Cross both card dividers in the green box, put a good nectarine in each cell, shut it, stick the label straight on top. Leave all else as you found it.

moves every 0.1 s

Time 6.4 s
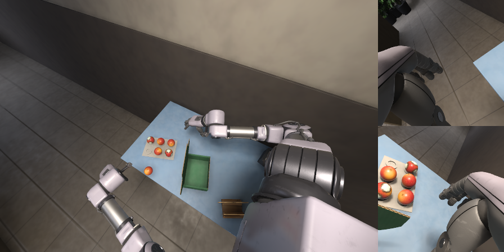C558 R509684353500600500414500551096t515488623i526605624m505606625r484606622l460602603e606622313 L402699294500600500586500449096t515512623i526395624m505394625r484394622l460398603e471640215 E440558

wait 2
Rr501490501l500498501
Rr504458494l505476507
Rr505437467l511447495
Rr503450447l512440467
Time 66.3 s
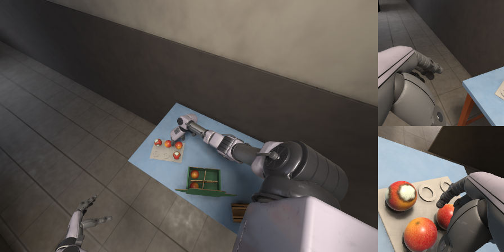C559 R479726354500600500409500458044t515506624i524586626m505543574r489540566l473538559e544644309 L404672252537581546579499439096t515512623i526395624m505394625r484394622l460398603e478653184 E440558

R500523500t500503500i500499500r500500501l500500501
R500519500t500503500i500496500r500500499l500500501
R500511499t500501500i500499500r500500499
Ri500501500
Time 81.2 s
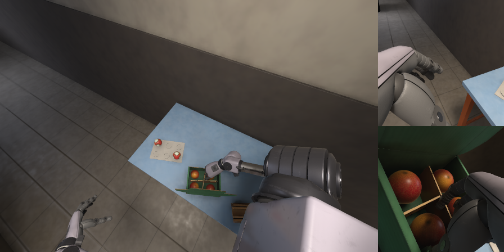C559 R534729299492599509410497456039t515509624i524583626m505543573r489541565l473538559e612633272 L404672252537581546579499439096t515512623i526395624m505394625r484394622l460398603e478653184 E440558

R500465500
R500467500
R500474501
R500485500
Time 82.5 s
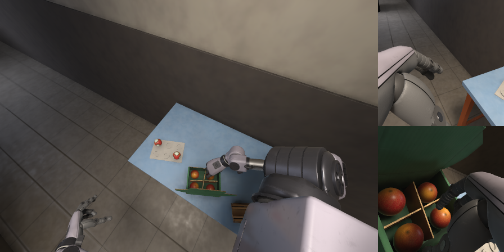C559 R534715299492599509410497456039t515509624i524583626m505543574r489540566l473538559e620624278 L404672252537581546579499439096t515512623i526395624m505394625r489456593l471450599e478653184 E440558

Lr500513461l505526455
hold
Lr500500495l500499491
Lr500500498l500499496
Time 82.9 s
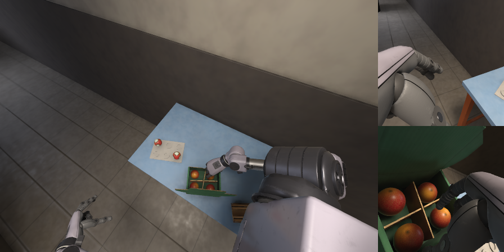C559 R534715299492599509410497456039t515509624i524583626m505543574r489540566l473538559e620624278 L404672252537581546579499439096t515512623i526395624m505394625r489460567l473463561e478653184 E440558

Rt500498501i500504501m500500505
Rt500491501i501510501m500502521
Rt500484500i502517500m500523542
Rt500483498i502516498m500555544
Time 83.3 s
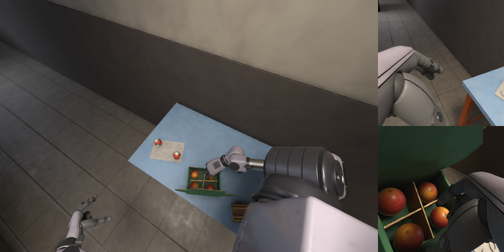C559 R534715299492599509410497456065t515496625i525598626m505554609r489540566l473538559e620624278 L404672252537581546579499439096t515512623i526395624m505394625r489460566l473462560e478653184 E440558

Rt500488498i501511498m500553528
Rm500537508
Rm500517500
hold
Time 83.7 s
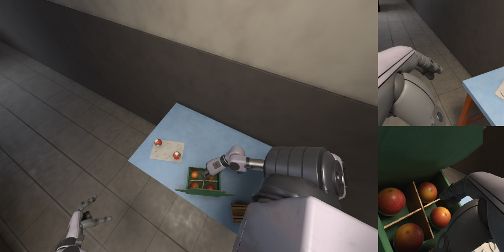C559 R534715299492599509410497456096t515488623i526605625m505604626r489540566l473538559e620624278 L404672252537581546579499439096t515512623i526395624m505394625r489460566l473462560e478653184 E440558

R499499500499501500500t500501500i500496501m500498499 L502500499t500498501i500501501m500502500
R493497501496503500500t500504501i499493501m500492499 L511500493504499498500t500495501i500505501m500505500
R486493503492506499500t500508502i499490501m500489500 L521501486508497495500t500492501i499508501m500508500
R481490504488508499500t500510501i499490500m500489500 L531502479511495493500t500491501i499509500m500510500
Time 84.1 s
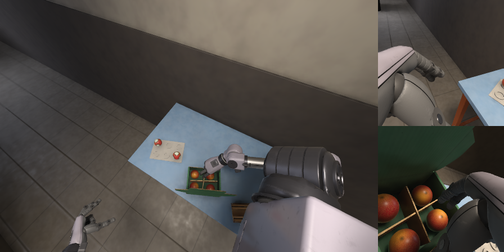C559 R530713300493600502408494461087t515494624i525596626m505595625r489540566l473538559e618625280 L410672248538576553581500441088t515505624i525404627m505400625r489460566l473462560e482655178 E440558

R477488506486510499500t500511500i499490499m500489500 L537501476513495492500t500490500i500505498m500511500
R476488506486511498500t500510500i499490500m500489500 L540501475515495491500t500490500i500503498m500511500
R474488505486511498500t500510500i499490500m500490500 L540502474515494491500t500489500i500504499m500511500
R474488505485511499500t500510500i499490500m500490500 L540502474515494491500t500489500i499507500m500511500
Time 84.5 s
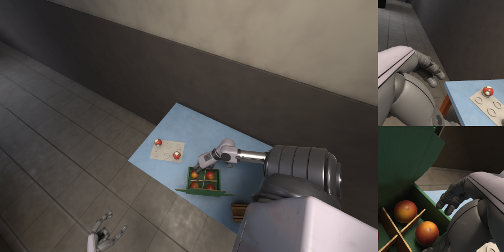C559 R520708301494598482403490477060t515507625i524582626m505582625r489540566l473538559e613629287 L427671239541559569585501448065t515493624i524410625m505414625r489460566l473462560e497656157 E440558

R476488506485511499500t500510500i499489500m500489500 L541502475515495491500t500489500i499510500m500511500
R476488506485512499500t500510500i499489500m500489500 L540501476515495491500t500490500i499510500m500511500
R476489505486512499500t500510500i499493500m500495500 L539502476514495491500t500490500i499511500m500511500
R475489506486511499500t500510500i500495500m500495500 L533502479512495492500t500491500i499511500m500505500
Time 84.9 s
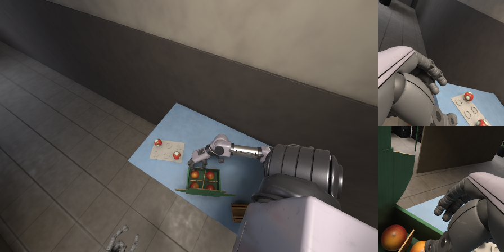C559 R509703303491593463401489496036t515519625i523571625m505571625r489540566l473538559e608632292 L443671229542538582589500455039t515480625i523423625m505428625r489460566l473462560e511648135 E440558

R475489506485511499500t500500499m500498500 L525501484510496494500t500492500i499511500m500505500
R476489506486511499500t500504499i500495499m500495499r500500499l500500499 L513500492t500497500i500505500m500504500
R477489505486511499500t500502500i500498500m500498500r500499500l500500501 Lt500501500i500501500m500501500
R476488505485511499500t500504500l500500501 Lt500493498i500504499m500504499r500500499l500500499
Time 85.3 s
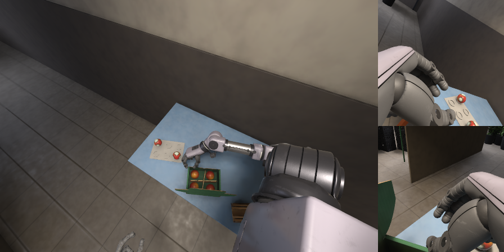C559 R501698304486585448401491512029t515523624i522567625m505567625r489540565l473538559e601636294 L448671226540531586591500458029t515475625i522430625m505432625r489460566l473462560e516642127 E440558

R476489505485511499500t500499500r500500501 Lt500499500i500502500m500501500r500500501l500500499
R476489505486511499500t500504499i500498499m500498499r500500499l500500499 Lt500497499m500502499r500500499
R477490504486511499500t500501500i500500499m500501500r500501500l500500499 Lt500502500m500499500r500500501l500500501
R481491504489509499500i500499500m500499500 Lt500501500l500500501
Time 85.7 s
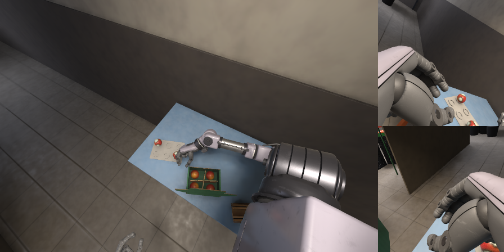C559 R489693306477571433405497530026t515526624i522566625m505567625r489540566l473538559e595640295 L448671226541531586590500457025t515473624i522432625m505433625r489460566l473462559e515642127 E440558

R485493503491507499500t500504500i500498500m500498500r500500499l500500499 Lm500499501
R491496502495504499500t501509498i500496499m500495498r500500497l500500497
Rt500500501i500502500m500502500r500500501l500500501
Rt500497501m500503501r500500502 Lr500500499
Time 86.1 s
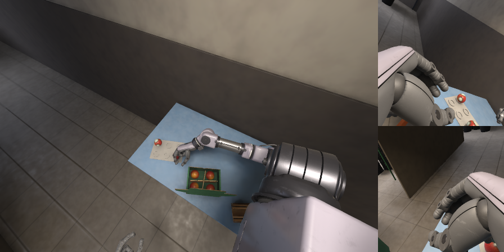C559 R486691306474567430406501535021t515529624i522565625m505565624r489540565l473538558e592642295 L448671226541531586590500457026t515474624i522432625m505433626r489460567l473462560e515642127 E440558

hold
hold
B499501496
B499503488
B498505478
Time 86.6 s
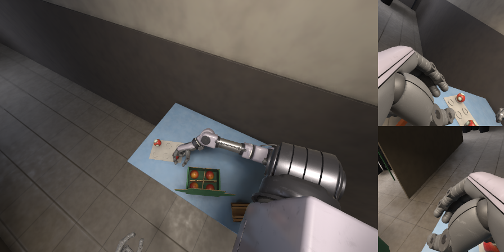C559 R487691307474567430406500535026t515526625i522568625m505567625r489540566l473538560e592642294 L448671227541531586590500457026t515474624i522432625m505433626r489460566l473462560e515642127 E441558

B498507470
B497508462
B497510453
B497512445
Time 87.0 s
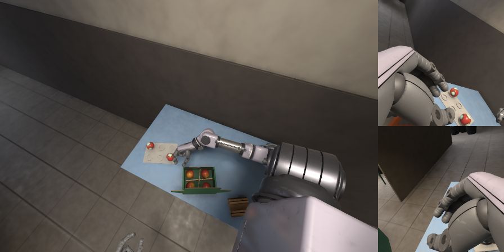C559 R487690305474567430406500535026t515526625i522568625m505567625r489540566l473538560e594640292 L449670224541531586590500457026t515474624i522432625m505433626r489460566l473462560e515641125 E441558

B496514438
B496515433
B496516429
B496517423
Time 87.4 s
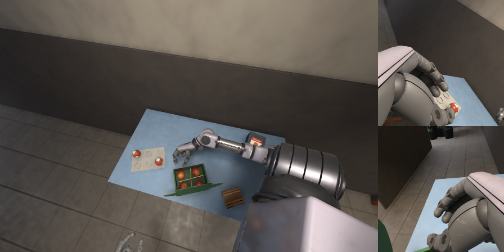C558 R488686306472567431407500537026t515526625i522568625m505567625r489540566l473538560e594636291 L447666227543531585589500454026t515474624i522432625m505433626r489460566l473462560e512637125 E440558

B495518418
B495519415
B495519415
B495520412
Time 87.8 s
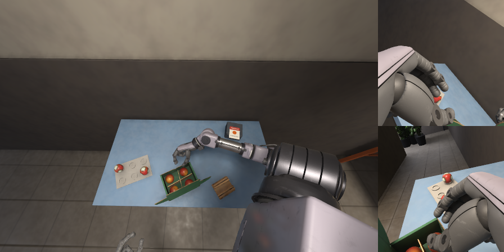C558 R491689302473567431407500537026t515526625i522568625m505567625r489540566l473538560e597639289 L451669223543531585589500455026t515474624i522432625m505433626r489460566l473462560e517640122 E440558

B495519414
B495519414
B495518417
B495518421
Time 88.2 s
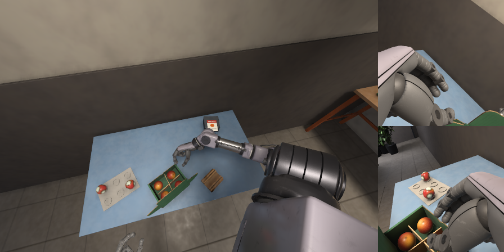C558 R492690306473567431407500537026t515526625i522568625m505567625r489540566l473538560e597640293 L451670227543531585589500455026t515474624i522432625m505433626r489460566l473462560e517641126 E440558

B495518423
B496516428
B496515434
B497513439
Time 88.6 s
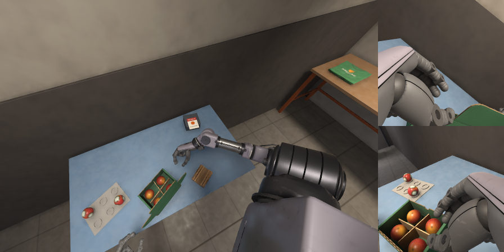C558 R485691310473567431407500536026t515526625i522568625m505567625r489540566l473538560e590642297 L445671231542531585590500455026t515474624i522432625m505433626r489460566l473462560e511643130 E440558

B497512447
B497510455
B497508463
B498506471
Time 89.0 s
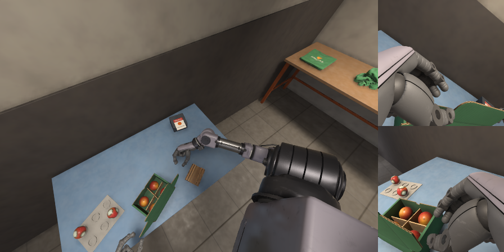C558 R487695306474567430406500535026t515526625i522568625m505567625r489540566l473538560e594646294 L449675226541531586590500457026t515474624i522432625m505433626r489460566l473462560e516646126 E440558

B499504480
B499502490
hold
hold
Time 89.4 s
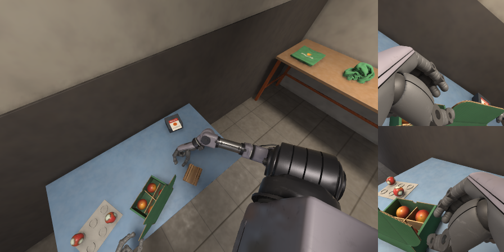C558 R487695306475567430406500535026t515526625i522568625m505567625r489540566l473538560e593646295 L449675226541531586590500457026t515474624i522432625m505433626r489460566l473462560e517646126 E440558

hold
hold
hold
E508500
E531501
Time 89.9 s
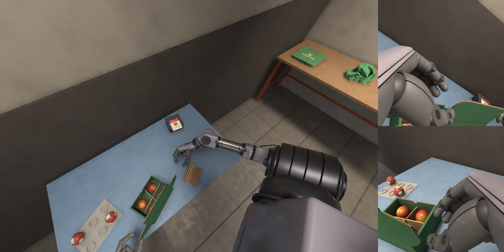C558 R488695306474567430406500535026t515526625i522568625m505567625r489540566l473538560e593646294 L449675226541531586590500457026t515474624i522432625m505433626r489460566l473462560e516646126 E441558

E564502
E598504
E623504
E632505
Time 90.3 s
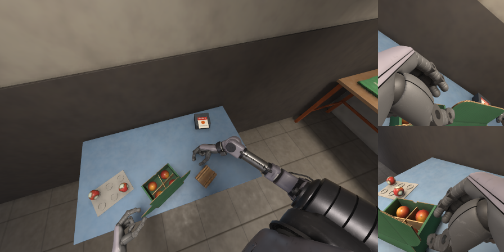C559 R510686311453567442422500563026t515526625i522568625m505567625r489540566l473538560e607636266 L448666247566531568572500430026t515474624i522432625m505433626r489460566l473462560e480637131 E464559

E623504
E599504
E562502
hold
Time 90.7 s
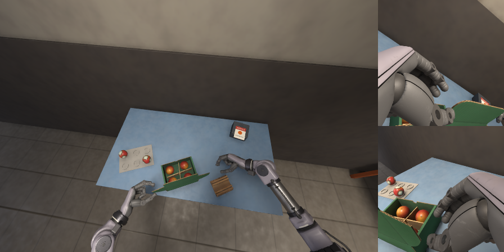C560 R545689294433567468458500591026t515526625i522568625m505567625r489540566l473538560e612640212 L461669264589531532534500406026t515474624i522432625m505433626r489460566l473462560e439641146 E486560

hold
hold
hold
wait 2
L509502506501502500500i500502500m500502500
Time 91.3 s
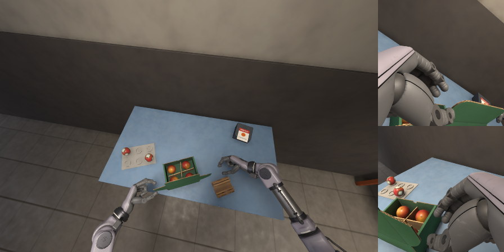C560 R547689292432567471462500592026t515526625i522568625m505567625r489540566l473538560e611640207 L462669266591531528530500405026t515474624i522432625m505433626r489460566l473462560e435641149 E488560

L518505511501503500500t500496501i499505500m500505500
L525506514501503500500i499505500m500506500
L525507511501502500500t500496500i500504500
L521507508t500497499i500503499m500502499
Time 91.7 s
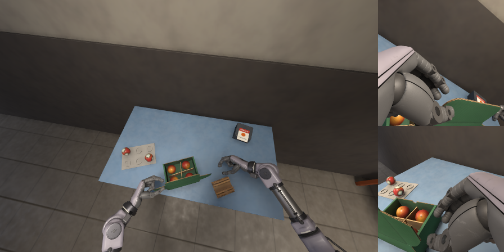C560 R547689292432567471462500592026t515526625i522568625m505567625r489540566l473538560e611640207 L471672270592531526526501404017t515470625i522438626m505438626r489460566l473462560e450647155 E488560

L517506505t500492498i500505499m500504499r500500499l500500498
L510503503t500497500i500503500m500503500r500500501l500500499
L504501501t500498501i500503501m500504501r500500501l500500501
Lt500499501i500503501m500504501l500500501
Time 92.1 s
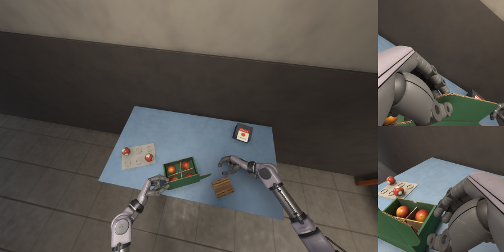C560 R547689292432567471462500592026t515526625i522568625m505567625r489540566l473538560e611640207 L476673272592531525526502404009t515466624i521441625m505442625r489460566l473462559e458648158 E488560

L500500500t500496500i500505500m500505500
Lt500495500i499507500m500506500
L500500501499501500500t500495500
L500500502492501498500t500499500i500503499m500502499
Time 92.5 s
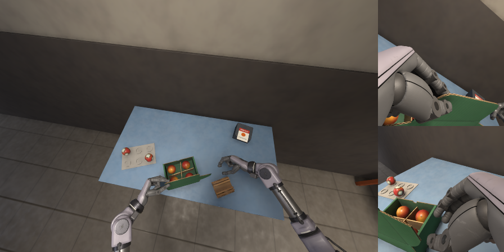C560 R547689292432567471462500592026t515526625i522568625m505567625r489540566l473538560e611640207 L476673272592531525526501403001t515463625i521447626m505447626r489460566l473462560e458648158 E488560

L499501505486500496500t501491496i500505497m500504496r500500498l500500499
L499501507482499495500t502482493i499508496m500508495r500500497l500500497
L498501508482500496500t503476490i499507496m500509495r500500497
L498501508481500496500i500506497r500500497l500500497
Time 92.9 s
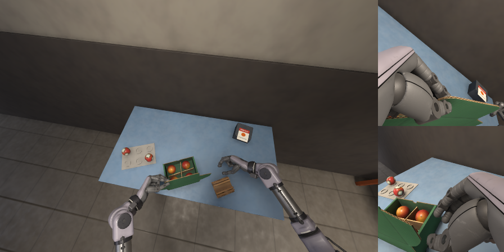C560 R547689292432567471462500592026t515526625i522568625m505567625r489540566l473538560e611640207 L475674274594530518525478406000t514463624i521451625m505448625r489460564l473462557e461650164 E488560

L497502509481500496500t504475490i499507497m500510495r500500497l500500498
L497503509481500495500t504476491m500511495r500500497l500500498
L497505509482500495500i500506497r500500497l500500498
L497506509482500496500
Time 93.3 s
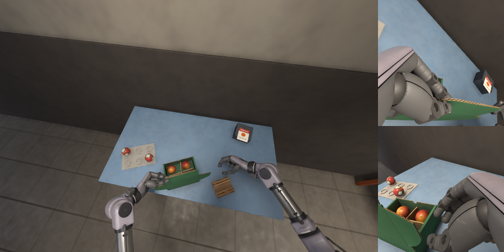C560 R547689292432567471462500592026t515526625i522568625m505567625r489540566l473538560e611640207 L474674278596527511523453415000t514464625i520453624m505448625r489460560l473462554e460652173 E488560

L497508509481501496500t505475490i500504498r500499497l500499498
L498509508481501495500
L498511507481500495500
L498514507480500496500i500502499m500510495r500499499l500499498
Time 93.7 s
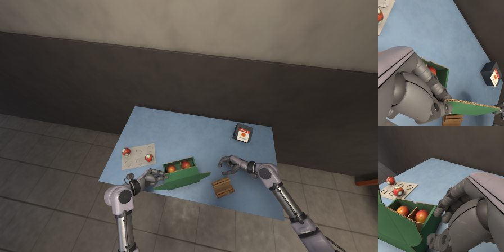C560 R547689293431567471462500592026t515526625i522568625m505567625r489540566l473538560e611640207 L473676282598522504519431430000t514464625i520453624m505449625r488459557l473461553e458654183 E488560

L498516506480501496500
L498518506481501495500
L498518505483500496500t503480493i500501499m500506497r500499499l500499500
L498517505489500498500t500494498m500501499r500499500l500500501
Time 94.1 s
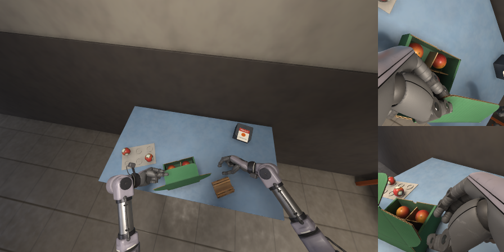C560 R547689292431567471462500592026t515526625i522568625m505567625r489540566l473538560e611640207 L472682285599515499513414451000t516464625i521451625m505451624r488458556l472460551e454655193 E488560

L497516505t499501500i500501500m500499500r500501500
L498514504501501500500t499501500i500501500m500498501r500501501
L499513502503500501500i500499500m500497501
L499513502505500501500t499498499m500497500
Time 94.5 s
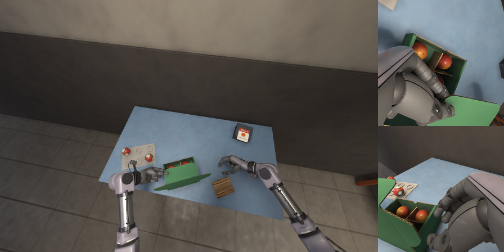C560 R547689292432567471462500592026t515526625i522568625m505567625r489540566l473538560e611640207 L471687287599515499512412453004t516469626i520452625m505449625r488458557l472461552e453655197 E488560

L499513501505500502500t498499499i500496501m500496500
L499511501506500502500t498501498i501488501m500492500r500501502l500501502
L499508501508500502500t497502498i502480501m500490501r500501505l500501504
L499503501511500503500t497504498i501486499m500488501r500501506l500502505
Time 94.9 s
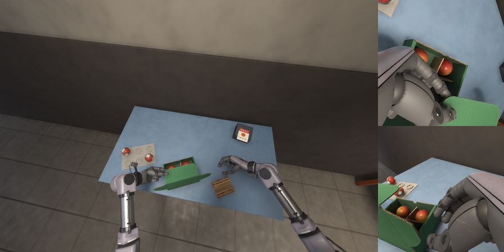C560 R547689292432567471462500592026t515526625i522568625m505567625r489540566l473538560e611640207 L471691288599517500514417446018t517475625i521443626m505441625r488459559l473462554e453655196 E488560

L498497501514500504500t497506498i501487500m500489501r500501506l500501505
L499489501517500504500t497504498i501494500m500493500
L499484500518500504500l500500502
L500482498518500505500r500500501
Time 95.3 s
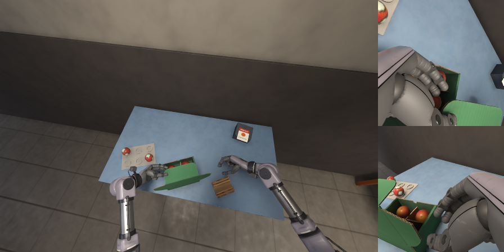C560 R547689292432567471462500592026t515526625i522568625m505567625r489540566l473538560e611640207 L470688289597522504519430431036t515482623i522431625m505431625r489460565l473463559e454655191 E488560

L499482495519500505500t498498500
L497481493519500504500t499497500
L493480491519500504500
L489481490518500505500t500497501
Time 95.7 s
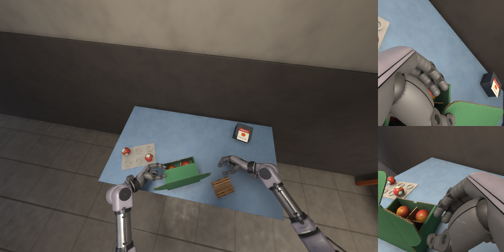C560 R547689292432567471462500592026t515526625i522568625m505567625r489540566l473538560e611640207 L469680287596527510523452415034t513480623i522431625m505431625r489460566l473463559e453654182 E488560

L485483489518500504500t501499501
L480484489516500503500t502499501
L477487490513500504500i500502500m500502500
L482497489509501506500t501496500i500503500m500503500
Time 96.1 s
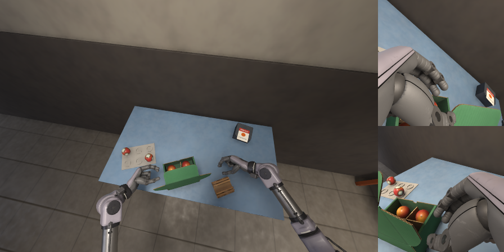C560 R547689292431567471462500592026t515526625i522568625m505567625r489540566l473538560e611640207 L461673282594531517525473407032t515478624i522431625m505431625r489460566l473463559e441651171 E488560

L488508488505503508500t500495500
L491516484504504511500
L489519482504504513500i500502500m500502500
L488520478505504515500t501493499i500505499m500504499r500499499l500500499
